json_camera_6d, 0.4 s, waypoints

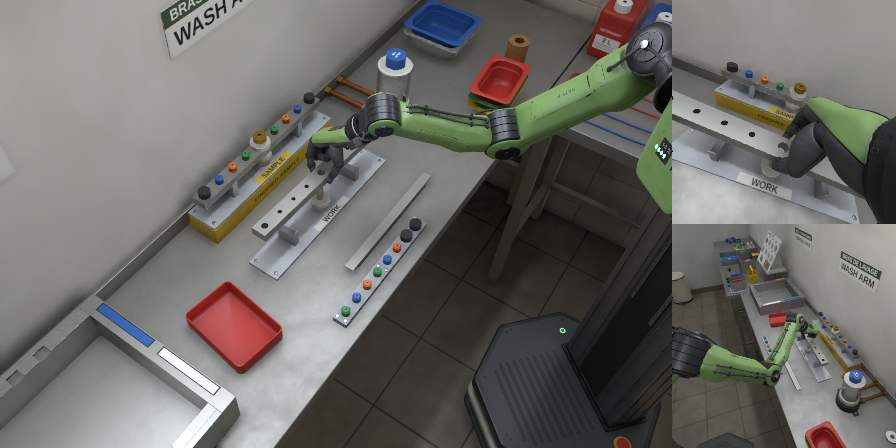R -32 -112 1431, -17 76 63, -79 -49 38, 17, tips 14 25 124, 15 69 125, 6 45 63, -10 43 56. Base. Camera 1183, 1 -62 -79
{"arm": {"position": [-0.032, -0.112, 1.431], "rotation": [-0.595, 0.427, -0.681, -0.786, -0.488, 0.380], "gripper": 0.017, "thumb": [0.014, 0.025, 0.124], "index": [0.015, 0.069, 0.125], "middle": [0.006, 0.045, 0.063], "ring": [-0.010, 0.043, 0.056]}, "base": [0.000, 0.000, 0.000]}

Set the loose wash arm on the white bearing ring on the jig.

{"arm": {"position": [-0.034, -0.113, 1.437], "rotation": [-0.596, 0.425, -0.681, -0.784, -0.492, 0.380], "gripper": 0.002, "thumb": [0.020, 0.064, 0.107], "index": [0.022, 0.028, 0.106], "middle": [0.006, 0.045, 0.063], "ring": [-0.010, 0.043, 0.055]}, "base": [0.000, 0.000, 0.000]}
